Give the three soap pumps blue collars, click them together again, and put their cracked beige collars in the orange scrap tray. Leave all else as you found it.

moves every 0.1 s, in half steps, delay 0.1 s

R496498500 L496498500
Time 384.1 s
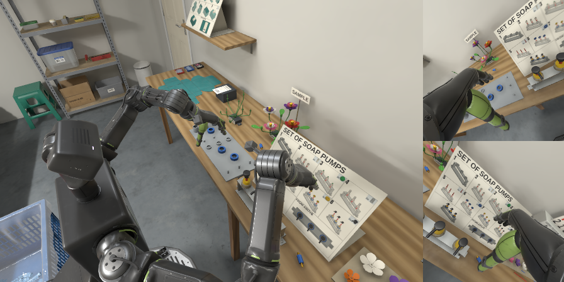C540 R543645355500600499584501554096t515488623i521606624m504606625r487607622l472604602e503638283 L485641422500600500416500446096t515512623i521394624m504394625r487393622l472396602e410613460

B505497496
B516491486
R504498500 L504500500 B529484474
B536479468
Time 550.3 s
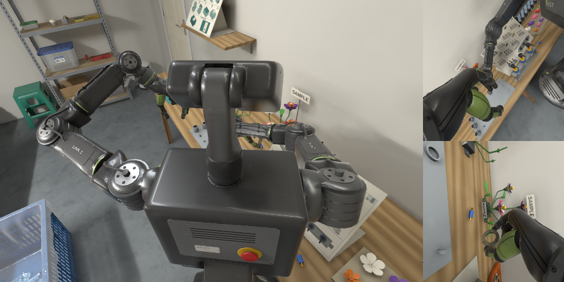C540 R539682459556582487535491593023t515521624i515572625m507545562r490543556l478542551e560627395 L455610419500600500400500497041t515481624i523425626m507425626r490459566l479461559e379594380

R466392500498486526500t499514497e529444510
R464390500498486528500e524446508
R464390500498486528500
R466388498498486528500
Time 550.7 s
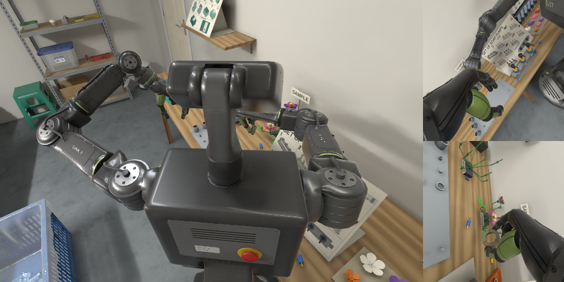C540 R531663459543590490527498596023t514521624i515572625m507545562r490543556l478542551e567616397 L455610419500600500400500497041t515481624i523425626m507425626r490459566l479461559e379594380

R478390493498484530500t502514497
R497390486500482530500
R532404472500482528500
R565428458500482524500e592484468
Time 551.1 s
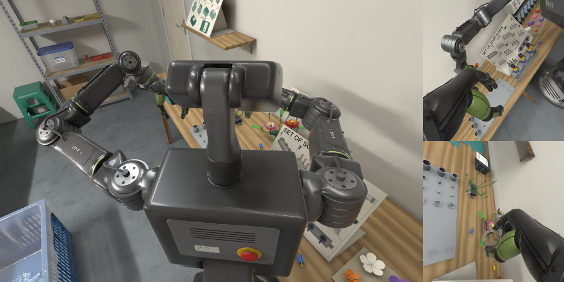C540 R526637457521598494513503599023t514521624i515572625m507545562r490543556l478542551e574608396 L455610419500600500400500497041t515481624i523425626m507425626r490459566l479461559e379594380

R589456452501484518500e607498453
R602476449501486512500e604510443
R608490447501488510500e603518431
R608490449501488508500e600514421
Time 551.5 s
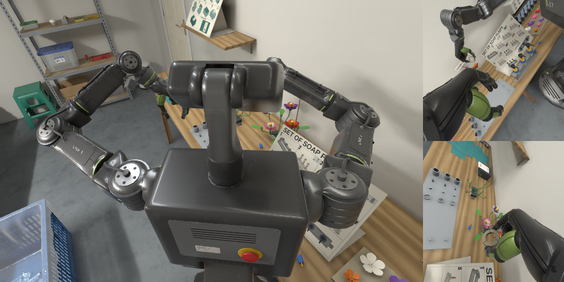C540 R544628447510599497501503600023t514521624i515572625m507545562r490543556l478542551e596607386 L455610419500600500400500497041t515481624i523425626m507425626r490459566l479461559e379594380

R606496447499488508500e590514414
R606492447501488508500e583512405
R608494447501488510500e573506401
R606500447499488510500e565504394
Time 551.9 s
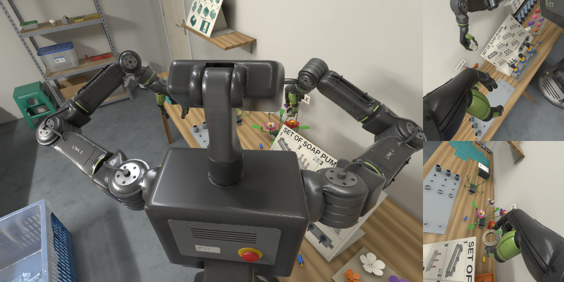C540 R566627436504600499492501600023t514521624i515572625m507545562r490543556l478542551e616610367 L455610419500600500400500497041t515481624i523425626m507425626r490459566l479461559e379594380

R604504443499490514500
R602508441497490518500
R598514438497490522500
R597520436494490526500
